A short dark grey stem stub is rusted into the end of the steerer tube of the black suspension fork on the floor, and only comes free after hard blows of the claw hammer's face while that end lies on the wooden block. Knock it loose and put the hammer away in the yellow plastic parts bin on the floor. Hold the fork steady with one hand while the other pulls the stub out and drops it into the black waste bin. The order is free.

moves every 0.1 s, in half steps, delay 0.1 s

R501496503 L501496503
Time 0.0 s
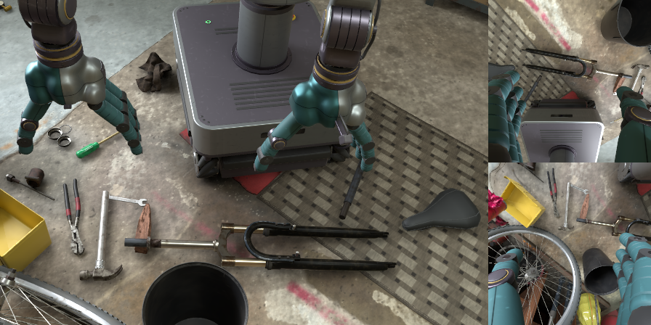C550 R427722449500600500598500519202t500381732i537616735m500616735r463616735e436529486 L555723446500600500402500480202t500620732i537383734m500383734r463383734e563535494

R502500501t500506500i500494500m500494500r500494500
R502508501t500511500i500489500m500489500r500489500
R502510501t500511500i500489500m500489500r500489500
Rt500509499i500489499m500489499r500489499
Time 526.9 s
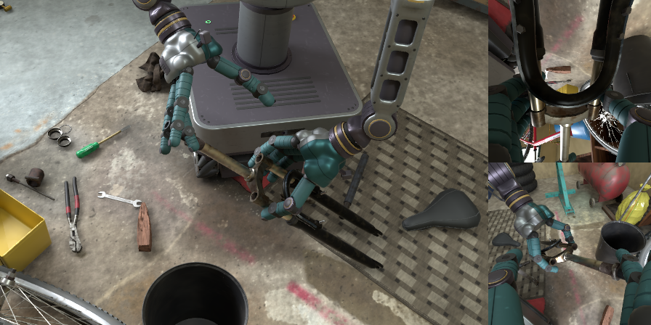C550 R508728476557553437425503434202t500381732i537664707m500616735r463666705e390627599 L536775462434575497504500400111t500575732i537438734m500436734r463428734e593603498

R480494502501500524500r500493506
R478494502503500525500
R476492501
R476494501m500526487r500496504
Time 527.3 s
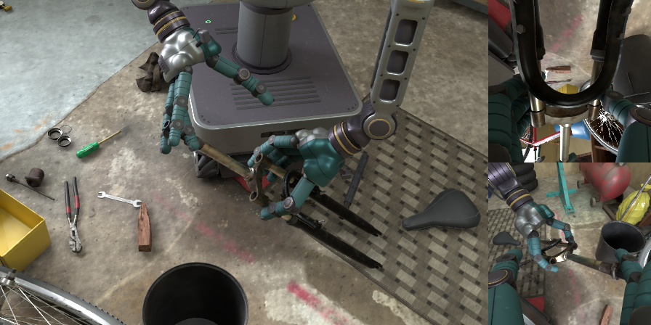C550 R508727477558554438425503433202t500381732i537664707m500614736r463663707e388626598 L535775462434575497504499400111t500575732i537438734m500436734r463428734e593603498

R476494501500502526500
Rm500527486
Rm500529485r500497503
Rm500530485
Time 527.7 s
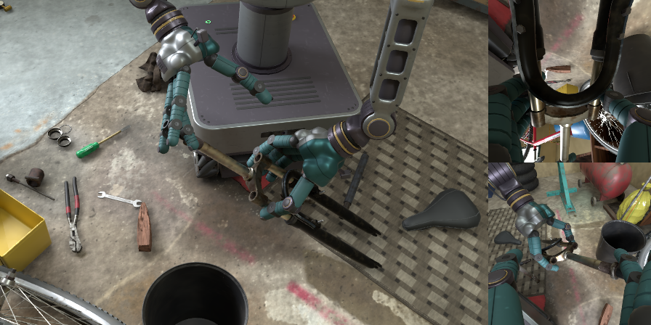C550 R507727477558554439426504433202t500381732i537664707m500612737r463665706e387624597 L535775462434575497504499400111t500575732i537438734m500436734r463428734e593602498

Rm500532484
Rm500533484r500497502
Rm500533483
Rm500533483
Rm500535482r500495505
R482496501m500536481r500494505
R478494502500502526500m500537480
R473494502501502529500r500496503
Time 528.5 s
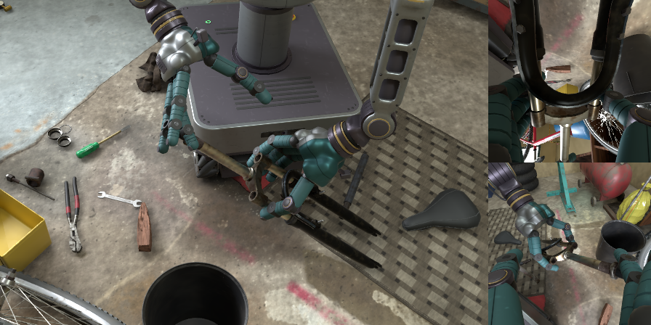C550 R507727477558554439426504433202t500381732i537664707m500613737r463665706e387624597 L535775462434575497504499400111t500575732i537438734m500436734r463428734e593603498

R473492502m500538479r500494505
R471492501499502530500m500541478r500493505
R471490501499502530500m500542477r500493505
R473490502m500544476r500496503
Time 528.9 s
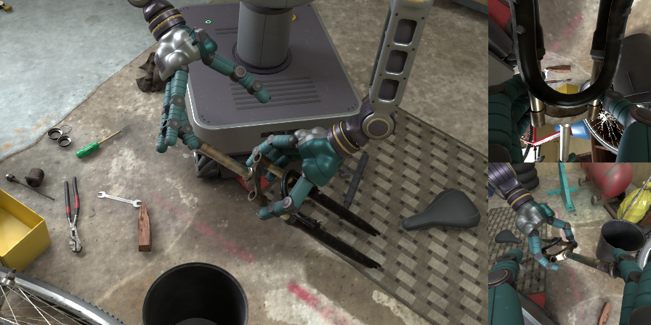C550 R506726477558555440426504433200t500381732i537664707m500609738r463664707e386622596 L534775462434575497504500400111t500575732i537438734m500436734r463428734e593602498

R480488502m500547475
Rm500550473r500499499
Rm500551472r500501498
Rm500551471r500502496
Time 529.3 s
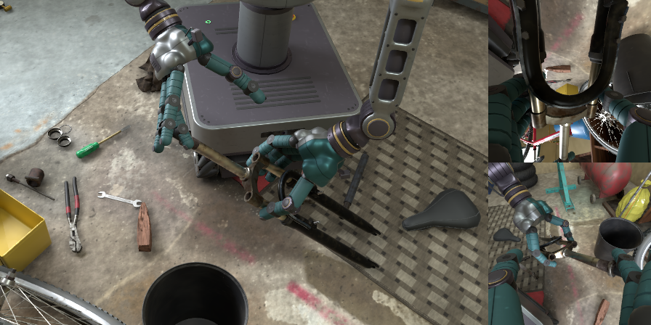C550 R503727477557556440426504433199t500381732i537664707m500608738r463662709e385620595 L534775461434575497505500400111t500575732i537438734m500436734r463428734e593602498

Rm500551471r500503495
Rm500548471r500507491
Rm500535477r500502496 Lt500481498i500513499m500514499r500516499
Rm500529481r500505494 Lt500483498i500514499m500515499r500517499
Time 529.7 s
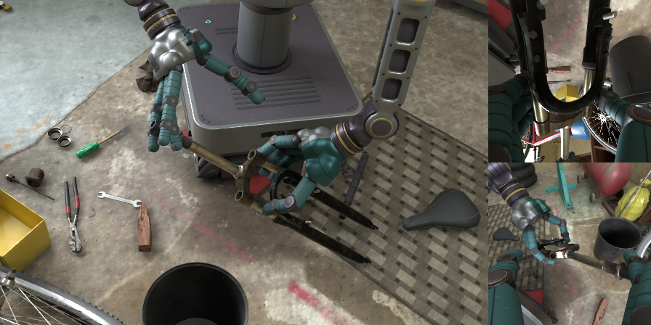C550 R502726477557557440426503433202t500381732i537664707m500630729r463665704e384619595 L536774462434575497504500400095t500562731i537441734m500439734r463433734e594602498

Rm500527482r500505495 L504488502502500501500i500514499
Rm500524484 L502488501
Rm500522486 Li500510499m500511499r500513499
Rm500520488r500503497 Lr500511499
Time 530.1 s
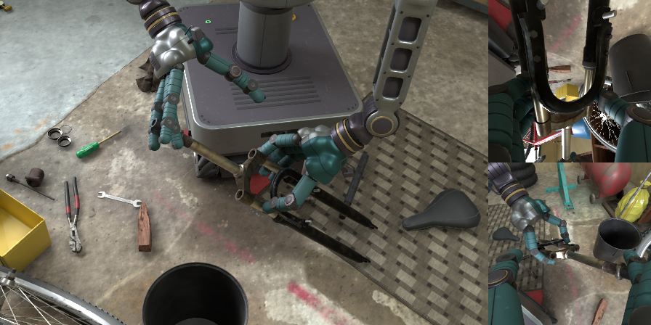C550 R502726477556557440426502433202t500381732i537664707m500629729r463666703e384619595 L536773462434575496504499400091t500562731i537444734m500443734r463438734e595601497

Rm500518489r500502498
Rm500516491r500501499 L504486502502500501500
Rm500514492
Rm500512493r500499501
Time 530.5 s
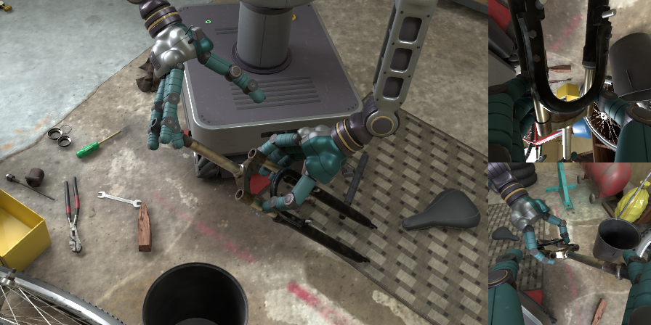C550 R502726477556557440426502433202t500381732i537664707m500629729r463668702e384619595 L536773462434575496503498400089t500561731i537445734m500444734r463439734e595601497

Rm500510495
Rm500508496r500498502
Rm500506497 L503502499504496500500t500492499i500506500m500505500r500505500
Rm500504498r500497503 Lt500499500i500501500m500501500r500501500
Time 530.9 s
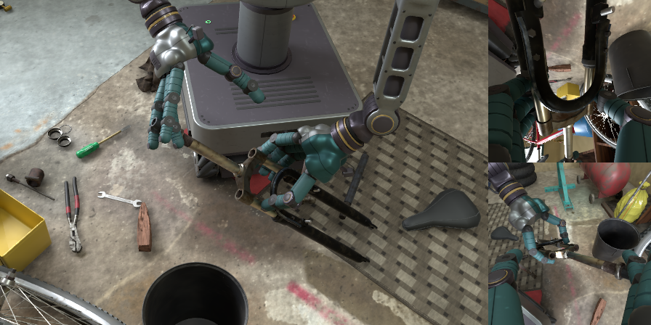C550 R502726477556557440426501433202t500381732i537664707m500628730r463668702e384619595 L536773462434575496502496400087t500560731i537445734m500445734r463440734e596600497

Rm500502499r500496504 Lt500501500i500499500m500499500r500499500
Rm500500499r500496505 Lt500502500i500499500m500499500r500499500
Rm500499500r500495505 Lt500503500i500499500m500499500r500499500
Rm500499500r500492507 Lt500504500i500499500m500499500r500499500
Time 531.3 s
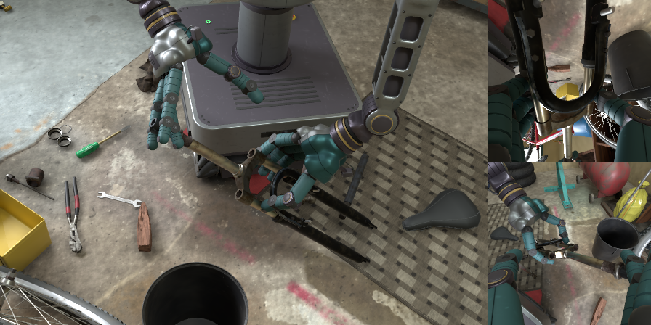C550 R502726477555557439426501433202t500381732i537664707m500624732r463667704e384619596 L536773462434575495503496400090t500560731i537442734m500442734r463437734e596601498

Rm500501500r500491509 Lt500509500i500492500m500492500r500494500
Rm500501499r500492507 Lt500516500i500484500m500485500r500487500
Rm500502499 Lt500522500i500477500m500478500r500481499
Lt500516500i500477499m500478499r500481499
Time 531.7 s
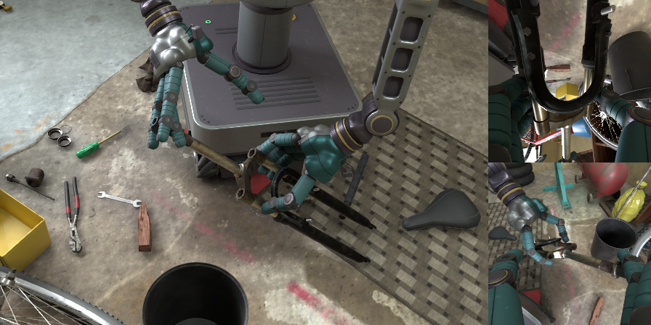C550 R502726477554557438425500434202t500381732i537664707m500617734r463663707e385620597 L535773462434575495504497400107t500569731i537433734m500433734r463428735e596601498

Lt500508500i500483499m500483499r500486499
Rm500509497r500497503 Li500497500m500490499
Rm500511496r500498502 Lt500504501i500500501m500492500r500495500
Rm500512495 Lt500510500i500498501m500494500r500492500
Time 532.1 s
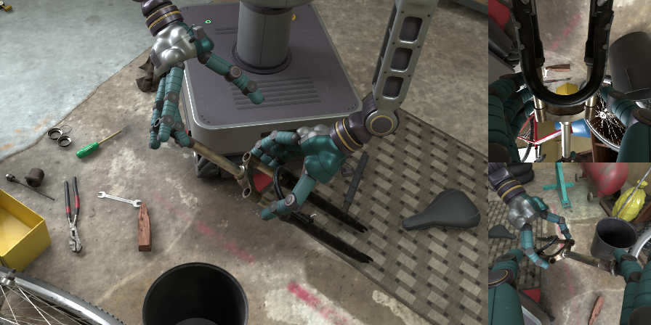C550 R502726477554559439425499434202t500381732i537664707m500612736r463662708e384619596 L535773462434575495504498400145t500583732i537410733m500410733r463407734e595601498

Rm500512495r500497503 Lt500514500i500491501m500494501r500491500
Rm500512495 Lt500516500i500488500m500495501r500494501
Rm500513495 Li500492500m500497501r500499501
Rr500498502 Li500497500r500503501
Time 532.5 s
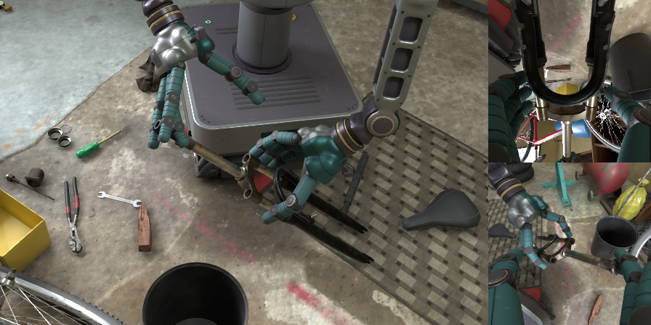C550 R502726477553559440425499433202t500381732i537664707m500613736r463665706e384619594 L536773462434575496504498400165t500595732i537404735m500402734r463398734e595601498

Rm500514494r500498501
Li500501500
Rr500498502
Rm500515493r500496504
Rm500516492
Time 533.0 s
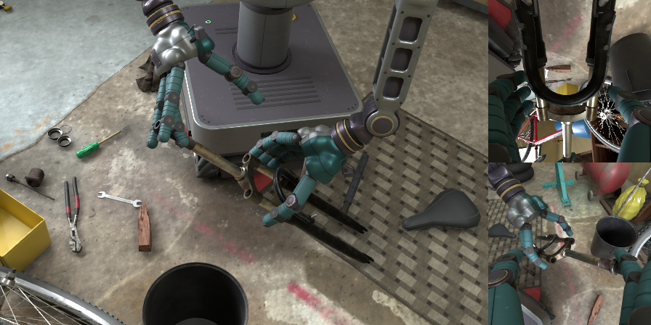C550 R502726477553559440425499434202t500381732i537664707m500614736r463666705e384619594 L536773462434575496504498400173t500602732i537401735m500401735r463401735e595601498

Rr500498502
Rm500515493
Rm500516493r500497502
hold
Rm500516492 Li500499500r500499500
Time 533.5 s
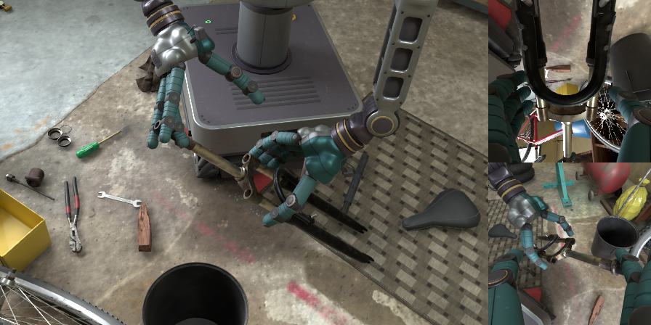C550 R502726477554559440425500433202t500381732i537664707m500615735r463668703e384618594 L536773462434575496504498400173t500602732i537401735m500401735r463401735e595601498

R501494503498498516500m500518492r500495504 L487492499503500499500
R501496503m500519491r500494504 L471484497
R500496504498498516500m500521491r500494505 L447468498503500499500
R500498504497498518500m500521490 L436454502502500496500
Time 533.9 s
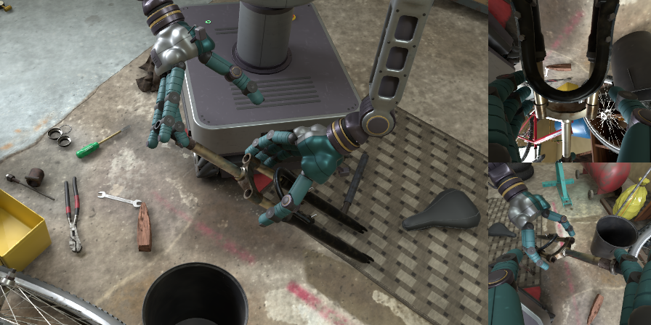C550 R502726477553560440425499433202t500381732i537664707m500613736r463667704e383618593 L532772462434575497504500400173t500602732i537401735m500401735r463400735e593600497

R500496504499496519500m500522490r500493505 L429444504r500501500
R499498502r500494504 L428442503501500498500t500498500i500502500m500502500r500502500
Rm500523489r500495503 L434446503503500499500t500492500i500508500m500508500r500507500e451450488
R501496503498498516500m500524489r500496502 L440454504t500488500i500512500m500512500r500512500
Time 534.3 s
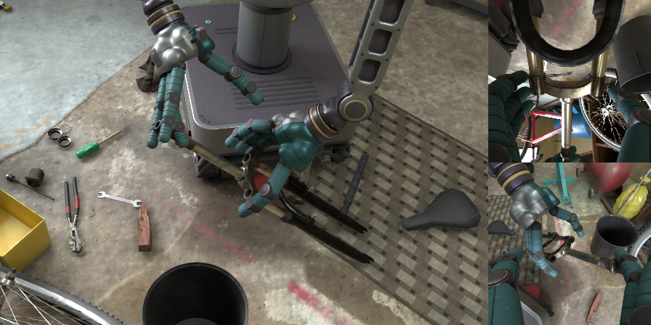C550 R501727477552561441426498433202t500381732i537664707m500613736r463666705e383617591 L518762462436577497505500400171t500601732i537401735m500402735r463401735e587589493

Rm500525488r500497502 L452470502i500512500m500512500r500512500
Rr500498501 L466492503t500493500i500512500m500512500r500512500
Rm500525488r500498500 L482502501t500495500i500512500m500512500r500512500
Rm500526487r500499499 Lt500495500i500512500m500512500r500512500
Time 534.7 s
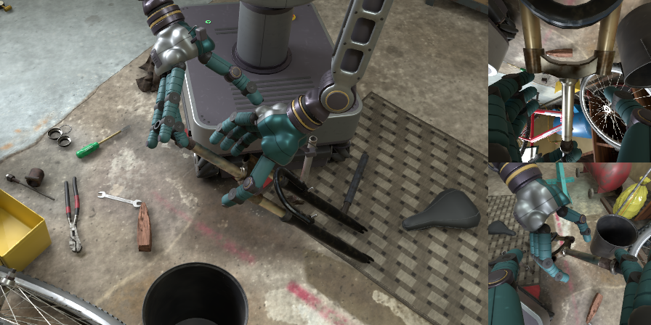C550 R502727477552561441426498433202t500381732i537664707m500614736r463667704e383617592 L509758462437577498505501400146t500591732i537416734m500417734r463416735e580583492

Rr500500498 Lt500493500i500512500m500512500r500512500
Rm500526487r500501497 Lt500491500i500512500m500512500r500512500
Rr500502497 Lt500490500i500512500m500512500r500512500
Rr500503496 Lt500489500i500512500m500512500r500512500
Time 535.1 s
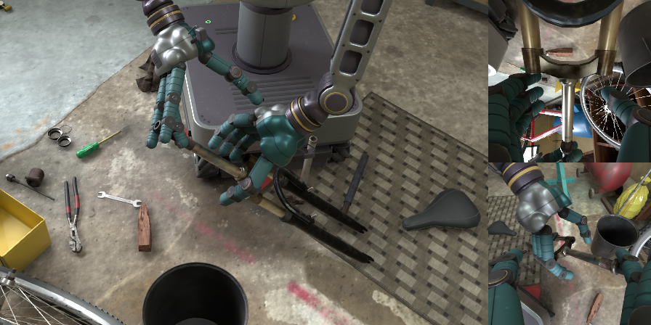C550 R502727477553561441426499433202t500381732i537664707m500616735r463669702e383617591 L509758462436577498505501400124t500583732i537431734m500431734r463430735e579584493

Rr500503495 Lt500489500i500512500m500512500r500512500
Rr500503495 Lt500489500i500512500m500512500r500512500
Rr500503495 Lt500490500i500512500m500512500r500512500
Rr500503495 Lt500488500i500512500m500512500r500512500
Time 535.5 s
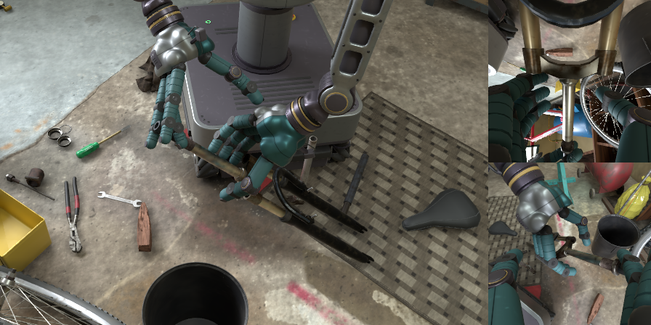C550 R502727477553561442426500432202t500381732i537664707m500618734r463671700e383617591 L509758462436577498505501400098t500571732i537445734m500445735r463445735e579584493

Rm500521489r500504495 Lt500488500i500512500m500512500r500512500
Rr500504494 Lt500488500i500512500m500512500r500512500
Rr500504494 Lt500488500i500510500m500505500r500511500
Rm500519490r500504494 Lt500488500i500505500m500505500r500505500
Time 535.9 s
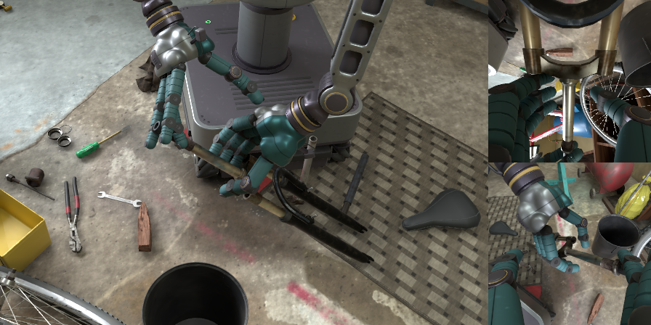C550 R502727477554561442427500432202t500381732i537664707m500619734r463672699e383617590 L509758462436577498505501400070t500558732i537459735m500460735r463459735e579584493

Rr500504494 Lt500488500i500503500m500504500r500504500
Rr500504494 Lt500488500
Rm500518491r500504494 Lt500498500m500501500r500501500
Rm500517491r500504494 Lt500495498i500504499m500503499r500503499
